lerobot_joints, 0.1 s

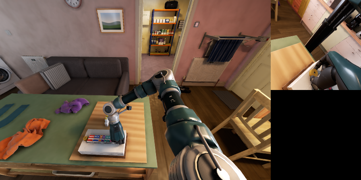R joints 91 45 -120 104 120 -74 -116, 367 -147 896, 0 -1 -100, -95 31 0, 7, tips 15 32 124, 15 63 125, 6 44 69, -9 40 61, -20 39 55. Torso joints 757. Base. Camera 121 -58 1490, 61 -49 -63, -63 -78 0
{"j1.pos": 90.8, "j2.pos": 45.0, "j3.pos": -120.4, "j4.pos": 103.6, "j5.pos": 120.4, "j6.pos": -73.7, "j7.pos": -116.4, "grip.pos": 7, "thumb_x.pos": 14.8, "thumb_y.pos": 31.7, "thumb_z.pos": 124.1, "index_x.pos": 15.2, "index_y.pos": 62.8, "index_z.pos": 125.2, "middle_x.pos": 6.3, "middle_y.pos": 44.3, "middle_z.pos": 68.9, "ring_x.pos": -9.5, "ring_y.pos": 39.8, "ring_z.pos": 60.9, "little_x.pos": -20.5, "little_y.pos": 39.2, "little_z.pos": 55.1, "t1.pos": 757.2, "forward.pos": 0.0, "left.pos": 0.0, "turn_left.pos": 0.0}

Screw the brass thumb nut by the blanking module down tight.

{"j1.pos": 90.9, "j2.pos": 45.2, "j3.pos": -120.5, "j4.pos": 103.9, "j5.pos": 120.3, "j6.pos": -73.4, "j7.pos": -115.8, "grip.pos": 0, "thumb_x.pos": 19.3, "thumb_y.pos": 65.1, "thumb_z.pos": 108.4, "index_x.pos": 22.1, "index_y.pos": 29.7, "index_z.pos": 108.6, "middle_x.pos": 6.2, "middle_y.pos": 44.3, "middle_z.pos": 66.9, "ring_x.pos": -9.5, "ring_y.pos": 39.8, "ring_z.pos": 58.8, "little_x.pos": -20.5, "little_y.pos": 39.2, "little_z.pos": 53.3, "t1.pos": 757.2, "forward.pos": -0.1, "left.pos": -0.1, "turn_left.pos": 0.0}
